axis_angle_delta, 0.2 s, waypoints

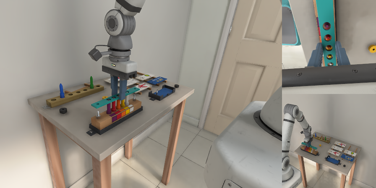R 508 124 853, 1 0 -100, 99 13 1, 25. Base. Camera 104 443 1090, 62 -67 -41, -71 -71 7

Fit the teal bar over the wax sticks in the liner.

position: 0.0 0.0 -1.9; gripper: 2.1
